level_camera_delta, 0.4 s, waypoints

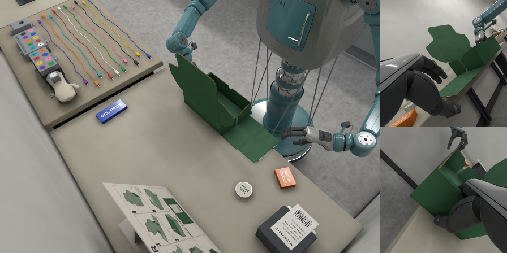R -29 886 824, 1 99 -12, 62 -10 -78, 6, tips 16 39 123, 21 60 123, 5 60 124. L 297 866 550, -66 70 27, 72 69 -4, 58, tips 15 -10 125, 21 -83 125, 4 -82 125. Base. Camera 1700, -6 81 58, 100 8 0

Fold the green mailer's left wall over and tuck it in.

R500510500501500501494t500509497i500496499m500498499 L521560485487514524499t500500500i500500500m500500500 B500500500
